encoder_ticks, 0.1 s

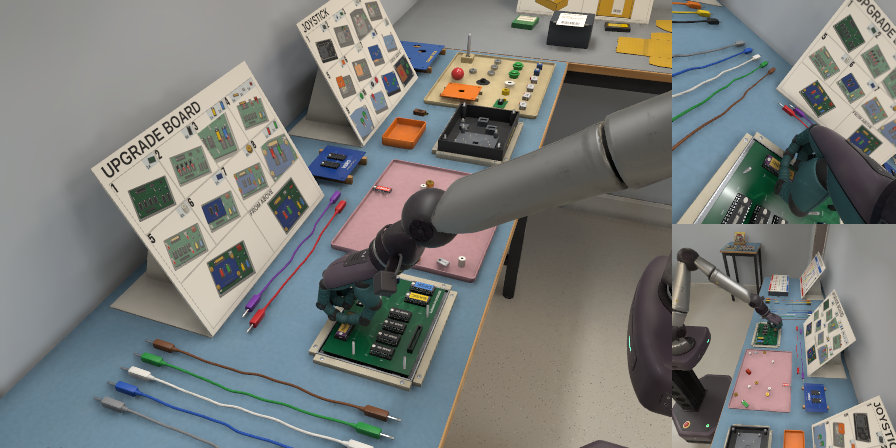R joints -67 39 -53 105 43 19 -8, 550 208 19, 0 0 -100, 100 1 0, 0, tips 17 40 107, 20 51 108, 7 44 71, -10 40 63, -21 39 57. Torso joints 596. Base. Camera 276 859 693, 33 -75 -57, -92 -39 -3
1289,2490,1447,3239,2539,2264,1959,0,17,40,107,20,51,108,7,44,71,-10,40,63,-21,39,57,596,0,0,2048

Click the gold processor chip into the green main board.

1293,2491,1450,3237,2540,2263,1958,0,18,42,105,20,48,106,7,44,68,-10,40,62,-21,40,55,596,0,0,2048
